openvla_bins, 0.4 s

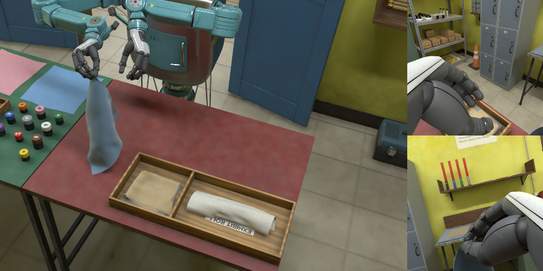R -344 -193 1430, 41 87 -27, -69 10 -72, 0, tips 16 43 122, 21 55 125, 4 54 124. L -241 -198 1433, -48 86 15, -70 -48 53, 28, tips 15 -25 124, 21 -68 126, 4 -69 125. Base. Camera 2025, 6 -71 -70

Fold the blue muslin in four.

128 116 112 166 136 133 0 128 128 128 127 127 128 128 128 128 165 133 148 111 124 160 82 129 129 128 128 127 128 128 127 128 128 128 128
